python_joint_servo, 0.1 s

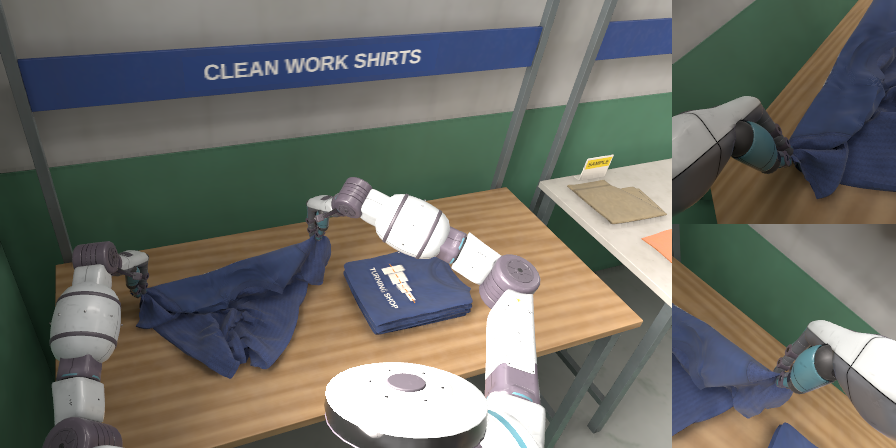R joints 131 38 -81 85 67 -69 39, 941 -136 203, 8 1 -100, 98 18 8, 0, tips 22 52 154, 34 67 156, 6 63 154. L joints 105 44 -45 67 74 -72 -16, 961 382 92, 3 -2 -100, -87 49 -3, 0, tips 19 -47 154, 30 -60 154, 7 -64 155. Torso joints 280. Base. Camera -255 331 1262, 72 -31 -62, -34 -94 8
right.servo_j([2.279, 0.658, -1.415, 1.483, 1.167, -1.206, 0.689])
right.gripper.move(0.000)
right.move_thumb(0.022, 0.052, 0.154)
right.move_index(0.034, 0.067, 0.156)
right.move_middle(0.006, 0.063, 0.154)
left.servo_j([1.826, 0.761, -0.790, 1.172, 1.293, -1.261, -0.285])
left.gripper.move(0.000)
left.move_thumb(0.019, -0.047, 0.154)
left.move_index(0.030, -0.060, 0.154)
left.move_middle(0.007, -0.064, 0.155)
torso.move(0.280)
base.move(0.000, 0.000, 0.000)

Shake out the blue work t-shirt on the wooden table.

right.servo_j([2.279, 0.653, -1.435, 1.476, 1.165, -1.186, 0.696])
right.move_thumb(0.025, 0.085, 0.139)
right.move_index(0.028, 0.043, 0.145)
right.move_middle(0.007, 0.054, 0.149)
left.servo_j([1.830, 0.728, -0.804, 1.110, 1.260, -1.232, -0.289])
left.move_thumb(0.025, -0.082, 0.140)
left.move_index(0.028, -0.040, 0.145)
left.move_middle(0.007, -0.053, 0.149)
